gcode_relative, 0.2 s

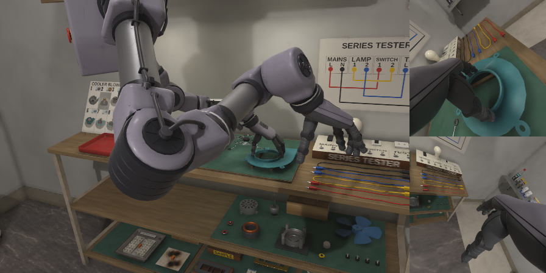R 380 -360 334, 0 0 -100, 100 0 0, 96, tips 15 -12 123, 26 105 124, 5 106 125, -16 106 122, -40 102 103. L 553 208 50, 3 3 -100, -81 59 -1, 96, tips 19 7 124, 27 -111 122, 5 -110 124, -17 -112 118, -41 -107 99. Base. Camera -61 -904 667, 28 88 -38, 94 -33 -8

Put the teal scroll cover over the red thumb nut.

T2 G91 G1 X-6.2 Y5.3 Z31.2 A0.0 B0.0 C0.0 S88.3
